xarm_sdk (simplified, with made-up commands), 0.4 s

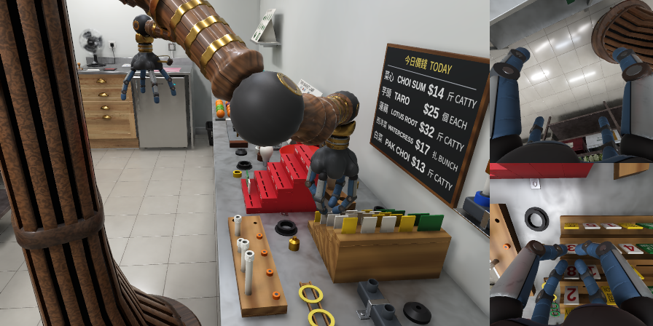R 544 -397 117, 0 0 -100, 35 -94 -1, 28, tips 0 -24 179, 24 0 179, 0 23 179, -24 0 179. L 299 503 278, 0 0 -100, 0 -100 0, 195, tips 0 110 179, 110 0 179, 0 -110 179, -110 0 179. Base. Camera -86 -1006 602, 46 79 -39, 87 -50 2
right.set_servo_cartesian([544.5, -397.3, 116.6, -179.7, 0.0, 20.4])
right.set_gripper_position(121)
right.move_thumb(0.0, -24.1, 178.6)
right.move_index(23.9, -0.4, 178.8)
right.move_middle(0.2, 23.2, 179.1)
right.move_ring(-24.2, 0.1, 178.7)
left.set_servo_cartesian([299.4, 502.6, 278.0, -179.9, 0.1, 0.0])
left.set_gripper_position(850)
left.move_thumb(0.0, 109.7, 178.9)
left.move_index(109.7, 0.0, 178.8)
left.move_middle(0.0, -109.8, 178.8)
left.move_ring(-109.8, 0.0, 178.8)
base.move(0.0, 0.0, 0.0)

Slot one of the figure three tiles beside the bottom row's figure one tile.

right.set_servo_cartesian([544.8, -396.5, 86.6, -179.8, -0.1, 20.4])
right.set_gripper_position(58)
right.move_thumb(0.0, -17.7, 178.6)
right.move_index(16.3, -0.4, 179.0)
right.move_middle(0.2, 13.9, 178.3)
right.move_ring(-16.5, 0.1, 178.8)
left.set_servo_cartesian([299.2, 502.5, 278.1, -180.0, 0.1, 0.0])
base.move(0.1, 0.0, 0.0)
